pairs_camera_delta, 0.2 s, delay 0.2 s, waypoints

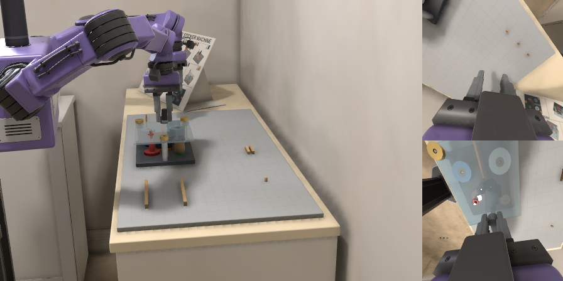R -130 -66 1558, 4 96 28, 100 -6 6, 20. L -125 -182 1898, 2 95 31, -61 -24 75, 39. Base. Camera 574, -2 -95 -32

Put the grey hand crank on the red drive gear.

R: position x=-42 y=+10 z=+31 rotation rx=-0.3 ry=+0.1 rz=+0.6 grip=-9 | L: position x=+1 y=+0 z=+0 | base forward=+0 left=+0 turn_left=+0.0
